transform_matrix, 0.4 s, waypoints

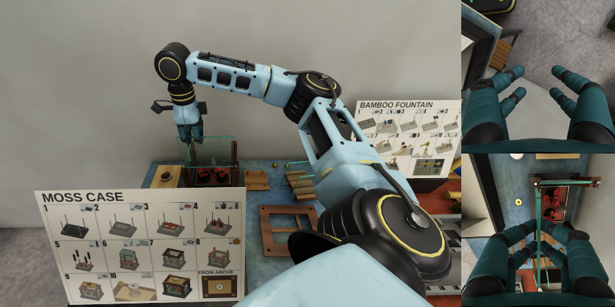R 509 -220 317, 1 -6 -100, 78 -62 4, 0, tips 18 -6 130, 19 7 131, -19 7 131, -19 -6 131. L 444 394 252, 1 0 -100, 10 100 0, 36, tips 19 26 131, 19 -26 131, -19 -26 131, -19 26 131. Base. Head -39 44. Camera 118 -50 654, 56 -45 -70, -62 -78 0
right matrix: 0.621 0.784 0.008 0.509 0.783 -0.619 -0.062 -0.220 -0.044 0.045 -0.998 0.317; gripper: 0.000; thumb: 0.018 -0.006 0.130; index: 0.019 0.007 0.131; middle: -0.019 0.007 0.131; ring: -0.019 -0.006 0.131
left matrix: -0.995 0.097 0.005 0.444 0.097 0.995 -0.002 0.394 -0.005 -0.001 -1.000 0.252; gripper: 0.036; thumb: 0.019 0.026 0.131; index: 0.019 -0.026 0.131; middle: -0.019 -0.026 0.131; ring: -0.019 0.026 0.131
base: 0.000 0.000 0.000
head: -0.675 0.769

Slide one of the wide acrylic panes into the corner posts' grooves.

right matrix: 0.621 0.784 0.008 0.509 0.782 -0.620 -0.063 -0.220 -0.045 0.045 -0.998 0.305; thumb: 0.018 0.016 0.116; index: 0.019 -0.027 0.105; middle: -0.019 -0.028 0.104; ring: -0.019 0.027 0.106
left matrix: -0.995 0.097 0.005 0.443 0.097 0.995 -0.001 0.393 -0.005 -0.001 -1.000 0.252; ring: -0.019 0.025 0.131
base: 0.000 0.000 0.001
